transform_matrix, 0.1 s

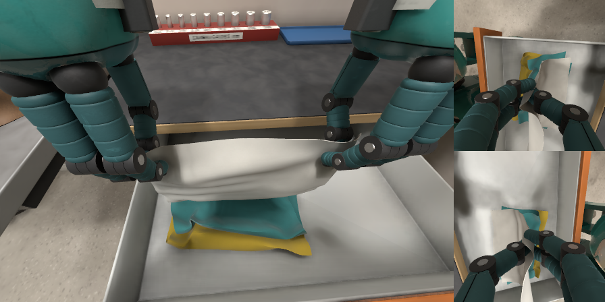R 260 -132 897, -23 -1 -97, -97 0 23, 0, tips 0 -3 145, 12 2 146, -12 4 146. L 259 68 900, -24 0 -97, 97 1 -24, 0, tips 0 3 145, 12 0 146, -12 -2 145. Base. Head -4 56. Camera 179 -5 1030, 56 -4 -83, -7 -100 0
right matrix: 0.000 -0.972 -0.234 0.260 -1.000 0.002 -0.006 -0.132 0.006 0.234 -0.972 0.897; gripper: 0.000; thumb: 0.000 -0.003 0.145; index: 0.012 0.002 0.146; middle: -0.012 0.004 0.146
left matrix: -0.007 0.971 -0.239 0.259 1.000 0.007 0.001 0.068 0.002 -0.239 -0.971 0.900; gripper: 0.000; thumb: 0.000 0.003 0.145; index: 0.012 0.000 0.146; middle: -0.012 -0.002 0.145
base: 0.000 0.000 0.000
head: -0.072 0.978

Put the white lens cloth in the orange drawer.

right matrix: 0.000 -0.963 -0.269 0.246 -1.000 0.003 -0.012 -0.132 0.013 0.269 -0.963 0.888; thumb: 0.000 0.028 0.122; index: 0.012 -0.024 0.130; middle: -0.012 -0.022 0.130
left matrix: -0.007 0.962 -0.274 0.245 1.000 0.006 -0.005 0.069 -0.004 -0.274 -0.962 0.891; thumb: 0.000 -0.029 0.122; index: 0.012 0.025 0.129; middle: -0.012 0.021 0.131
